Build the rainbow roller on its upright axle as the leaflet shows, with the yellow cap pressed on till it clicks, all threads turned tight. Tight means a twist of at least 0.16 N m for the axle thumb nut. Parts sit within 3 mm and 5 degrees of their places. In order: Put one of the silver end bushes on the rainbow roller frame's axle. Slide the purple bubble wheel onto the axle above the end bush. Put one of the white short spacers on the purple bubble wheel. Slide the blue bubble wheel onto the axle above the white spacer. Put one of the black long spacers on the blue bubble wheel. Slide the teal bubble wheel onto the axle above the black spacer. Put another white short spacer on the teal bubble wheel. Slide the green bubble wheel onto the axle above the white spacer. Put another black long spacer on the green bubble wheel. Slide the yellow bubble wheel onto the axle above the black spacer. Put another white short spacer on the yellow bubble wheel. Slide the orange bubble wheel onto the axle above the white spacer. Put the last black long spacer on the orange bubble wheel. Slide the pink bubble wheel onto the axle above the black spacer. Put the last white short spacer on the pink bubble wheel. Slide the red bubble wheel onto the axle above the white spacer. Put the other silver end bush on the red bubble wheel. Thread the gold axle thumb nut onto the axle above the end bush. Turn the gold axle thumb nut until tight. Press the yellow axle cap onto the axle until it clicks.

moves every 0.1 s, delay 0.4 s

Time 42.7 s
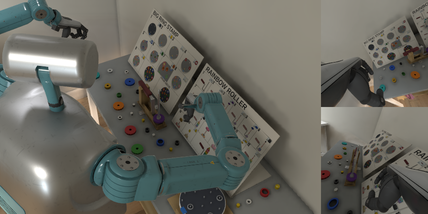C546 R528763485470595502505500600013t517528607i517567608m506543574e551713388 L420727547508599491432499427029t516484614i516423610m506456574e336690501

R528481469499501500500 L533542517498501497500i499491501
R524483473500502501500 L533542517498501497500
R517488481 L534542517498501497500
R511493488 L534541517498501497500e538524508
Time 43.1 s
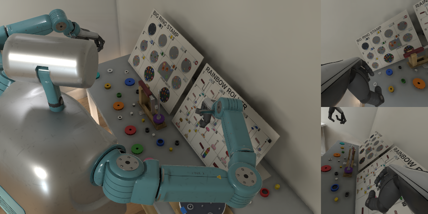C546 R543752468470595503509500600013t517528606i517567607m506543574e555707368 L437748555513598486430499428022t516479609i516427608m506456573e351706512

R506497495 L534541518499501497500
R502499499 L533541517499500496500
R500500500 L527542514498500497500
L519539510499500498500
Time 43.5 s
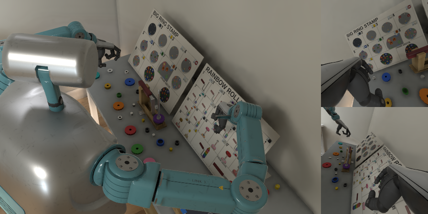C546 R552746458469595504511499599013t517528606i517567607m506543574e555704361 L450763561516597482429499430031t515485607i516421609m506457574e362715515

L510530506500500498500
L504520503
L501510502
hold
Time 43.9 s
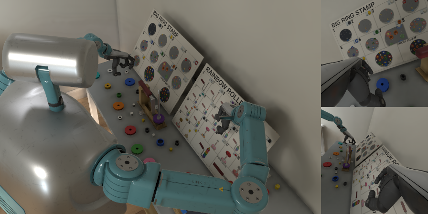C546 R553745457469595504511500599013t517528606i517567607m506543574e555704360 L464781567520595478428499430031t515485607i516421609m506457574e381725516

L500500500500500500500
hold
hold
hold
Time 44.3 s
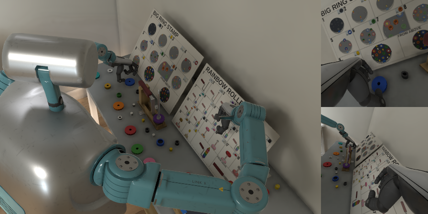C546 R553745457469595503511500599013t517528606i517567607m506543574e555704360 L466791568522595478428500431031t515485607i516421609m506457574e387729515

hold
L501505499
L501509498
L502510497
L501509498
L501508498
L502507499t500498499i500503499
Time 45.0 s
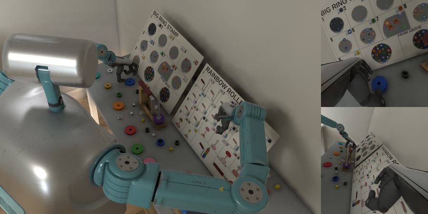C546 R553745457469595503511500599013t517528606i517567607m506543574e555704360 L467792568522595478428500431031t515485607i516421609m506457574e388730514

L501506500t501496499i501505499
L500504500t501496499
Lt500496500
Lt500498500
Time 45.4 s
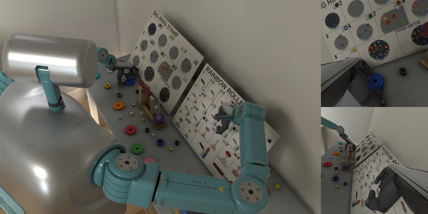C546 R553745457469595503511500599013t517528606i517567607m506543574e555704360 L467796567522595478428500431031t515485607i516421609m506457574e389731514

Lt499496500i500504499m500500497
hold
Lt499495499i500505499m500500497
Lt500495499m500500497
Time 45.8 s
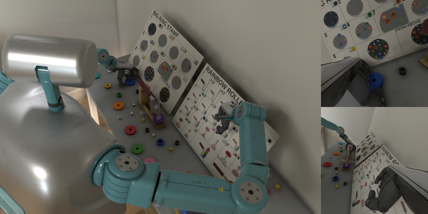C546 R553745456469595504511500599013t517528606i517567607m506543574e555704360 L468796567522595478428500431027t517482607i517424608m506457574e390732513

L500502500m500500497
L500498500
L500493499m500500497
L501482498
L502473495m500500497
L508467486500502500500e485485507
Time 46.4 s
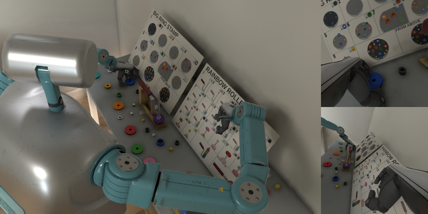C546 R553745456469595503511500599013t517528606i517567607m506543574e555704360 L468796567521595477428500431026t517481606i516425608m506457568e390732513

L513464477500504500500m500500497
L516462471500505500500
L517462468499505500500
L518462468499505500500m500498499
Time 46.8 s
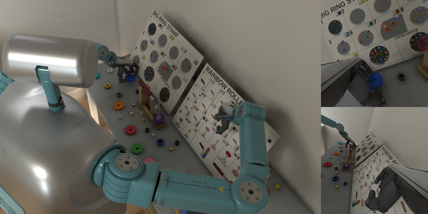C546 R553745457469595504511500599013t517528606i517567607m506543574e555704360 L469786564521595478427500431026t517481606i516425608m506457565e385728516

L518463468499505500500
L518463468500505500500
L518463468500505500500
L519464466499505500500
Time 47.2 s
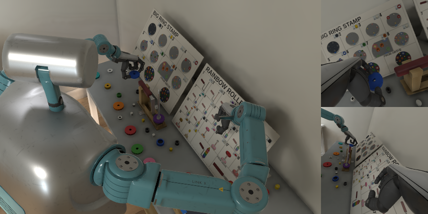C546 R553745456469595503511500599013t517528606i517567607m506543574e555704360 L476770551520595476423500437026t517481606i516425608m506456563e381723518

L520467464499506500500
L521471462500506500500
L522475461500505500500e520493503
L523484458499504500500e523495502
